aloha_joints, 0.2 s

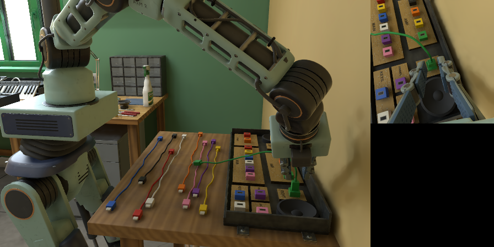R joints 45 65 29 67 15 64 -126, 623 -129 90, 16 64 -75, 99 -8 15, 24. Torso joints 421. Base. Camera 491 -766 384, -17 94 -29, 98 17 -1
[0.782, 1.130, 0.508, 1.168, 0.267, 1.117, -2.193, 0.17, 0.421, 0.000, 0.000, 0.000]

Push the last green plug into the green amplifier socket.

[0.947, 0.998, 0.592, 1.487, 0.354, 0.844, -2.314, 0.17, 0.421, 0.000, 0.000, 0.000]
